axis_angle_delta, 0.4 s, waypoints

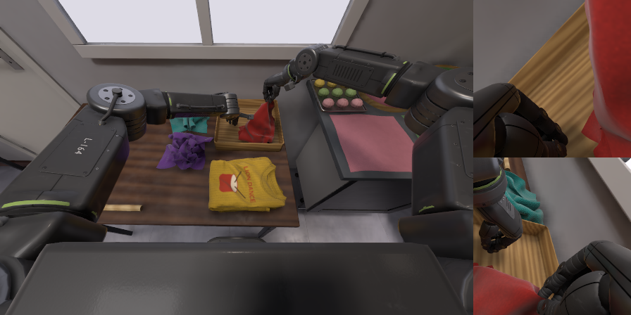R 636 -127 936, 0 0 -100, 69 73 0, 0, tips 13 36 103, 18 47 105, 3 45 105, -10 40 102, -23 42 91. L 633 7 812, 0 1 -100, -100 9 0, 0, tips 12 -36 104, 18 -43 106, 4 -42 105, -11 -42 102, -24 -44 92. Base. Head 0 58. Camera 124 -1 1337, 53 0 -85, 0 -100 0

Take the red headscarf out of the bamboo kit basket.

right position: 0.0 0.0 0.0; thumb: 0.1 0.6 -0.2; index: -0.1 -0.6 -0.2; middle: 0.0 -0.2 -0.1; ring: 0.0 0.0 0.0; little: 0.0 0.0 0.0
left position: -0.9 -0.2 -0.1; rotation: 0.02 0.99 -0.16 3.9; gripper: 3.9; thumb: 0.0 2.4 0.0; index: 0.0 -2.2 0.0; middle: 0.0 -2.4 -0.1; ring: 0.0 -2.3 0.0; little: 0.0 -2.2 0.0
head: 0.1 -0.1
